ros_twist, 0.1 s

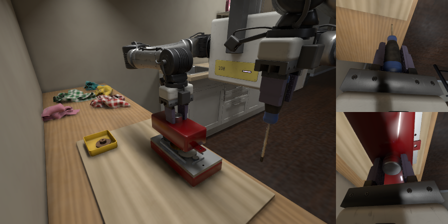R 446 42 193, 0 0 -100, -100 3 0, 37. L 407 303 317, 0 0 -100, -100 3 0, 29. Base. Camera 761 436 427, -53 -75 -40, -80 59 -3

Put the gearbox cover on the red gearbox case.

right_twist: {linear: {x: -0.033, y: 0.001, z: -0.054}, angular: {x: 0.00, y: 0.00, z: 0.00}}
right_gripper: {position: 0.027}
left_twist: {linear: {x: 0.000, y: 0.000, z: 0.000}, angular: {x: 0.00, y: 0.00, z: 0.00}}
left_gripper: {position: 0.000}
cmd_vel: {linear: {x: 0.000, y: 0.000}, angular: {z: 0.00}}
